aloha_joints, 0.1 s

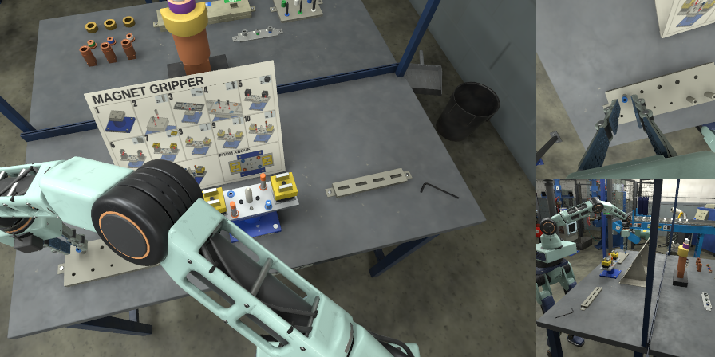R joints -52 64 31 58 -30 65 67, 296 597 73, 0 -1 -100, 23 -97 1, 27. Torso joints 430. Base. Camera 87 145 824, 46 1 -89, 1 -100 0
[-0.908, 1.120, 0.533, 1.009, -0.529, 1.142, 1.166, 0.20, 0.430, 0.000, 0.000, 0.000]

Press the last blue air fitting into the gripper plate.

[-0.912, 1.149, 0.522, 1.010, -0.536, 1.099, 1.163, 0.20, 0.430, 0.000, 0.000, 0.000]
